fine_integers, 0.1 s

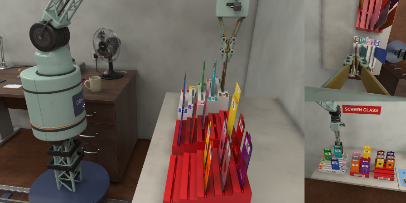R 860 -45 279, 1 0 -100, -100 0 -1, 1. Base. Camera 731 -1137 535, -16 90 -40, 99 17 0
86032,-4532,27856,-22219,22118,-42,68,0,0,0

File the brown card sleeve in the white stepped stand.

85983,-4460,27773,-22186,22090,-93,1568,3,0,1
